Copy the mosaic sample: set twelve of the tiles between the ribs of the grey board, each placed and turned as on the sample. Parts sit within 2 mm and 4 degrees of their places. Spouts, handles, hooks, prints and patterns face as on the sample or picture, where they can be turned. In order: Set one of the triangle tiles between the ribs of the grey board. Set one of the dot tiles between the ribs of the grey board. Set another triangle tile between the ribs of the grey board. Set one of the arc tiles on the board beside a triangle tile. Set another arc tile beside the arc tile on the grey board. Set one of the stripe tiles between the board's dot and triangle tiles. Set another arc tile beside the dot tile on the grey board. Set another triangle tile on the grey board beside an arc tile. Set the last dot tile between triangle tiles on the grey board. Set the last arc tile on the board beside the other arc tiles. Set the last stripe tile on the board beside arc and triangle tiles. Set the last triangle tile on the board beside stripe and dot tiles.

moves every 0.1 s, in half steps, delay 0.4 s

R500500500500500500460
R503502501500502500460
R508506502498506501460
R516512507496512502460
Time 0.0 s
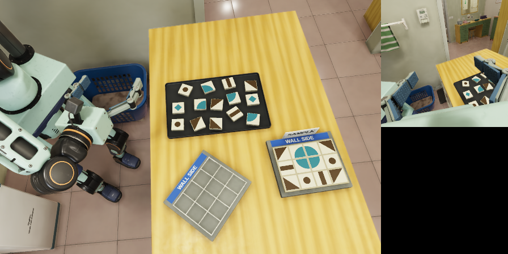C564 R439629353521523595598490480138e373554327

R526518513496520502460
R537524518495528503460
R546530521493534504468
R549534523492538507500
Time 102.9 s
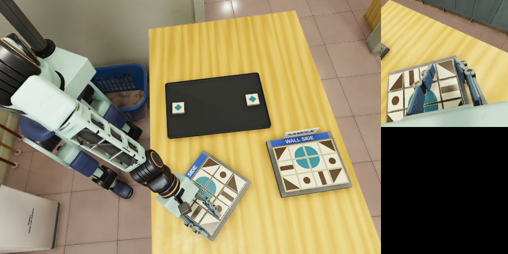C564 R495702273551576461439501421055e413577321

R495438503500500500540
R494420506500500500540
R490412508500500500540
R490416508500500500540
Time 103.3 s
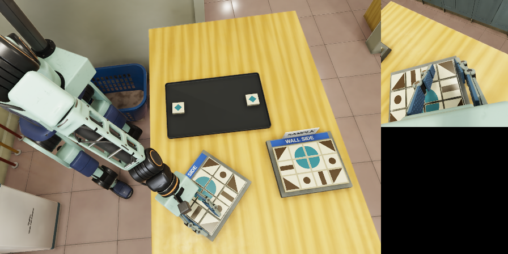C564 R494699273551576461439501421055e412576322

R492432507501500502540
R496454502501500502540
R498474501500500500536
R497488499
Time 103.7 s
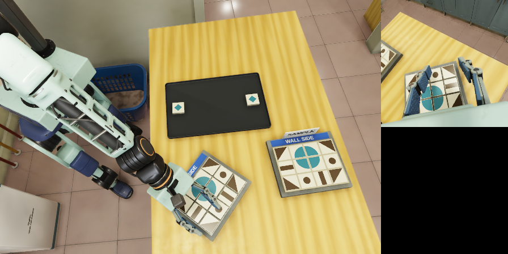C564 R493684275552576461439501421074e408564332

hold
hold
R502500499
hold
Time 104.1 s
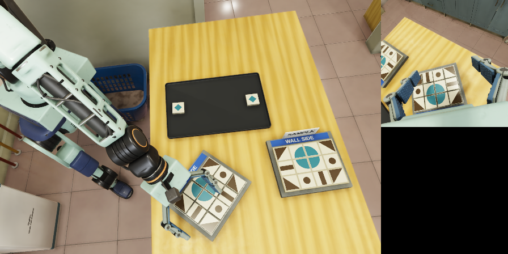C564 R492673276551576461439501421136e406558340

R500500500
hold
hold
hold
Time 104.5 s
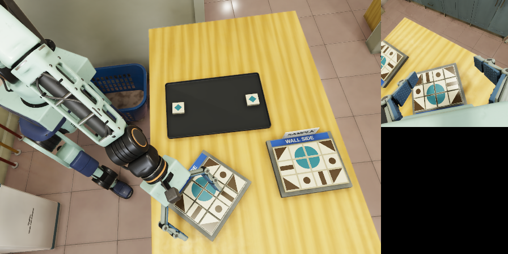C564 R492672276551576461439501421138e406558340

hold
hold
hold
hold
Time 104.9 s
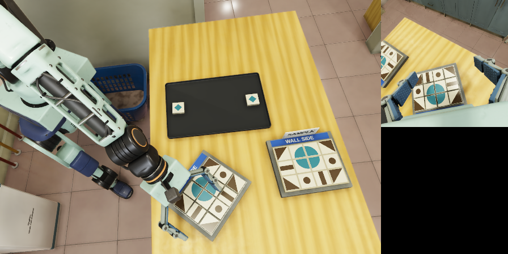C564 R492672276551576461439501421138e406558340

hold
hold
hold
hold
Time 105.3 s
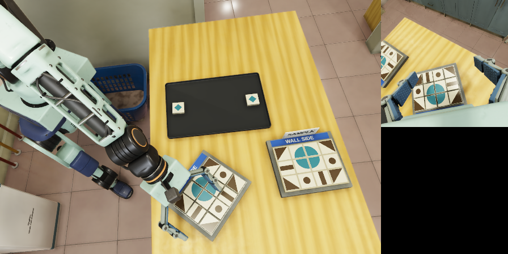C564 R492672276551576461439501421138e406558340

done
